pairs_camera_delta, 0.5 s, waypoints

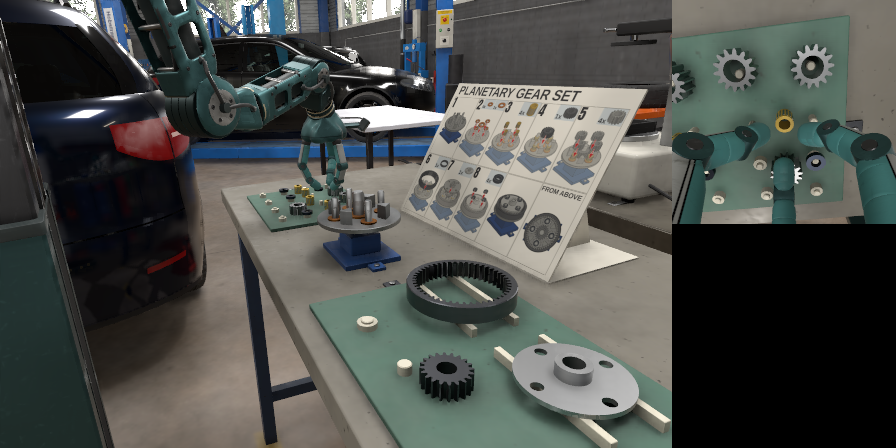R -20 -93 1057, 5 94 32, -29 32 -90, 27, tips 0 -22 152, 19 11 152, -19 11 152. Base. Camera 318, -5 -94 -32

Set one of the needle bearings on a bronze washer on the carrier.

position x=+4 y=+37 z=+12 rotation rx=+0.0 ry=+0.0 rz=+0.0 grip=+1 thumb thumb_x=+0 thumb_y=+0 thumb_z=+0 index index_x=+0 index_y=+0 index_z=+0 middle middle_x=+0 middle_y=+0 middle_z=+0 | base forward=+0 left=+0 turn_left=+0.0
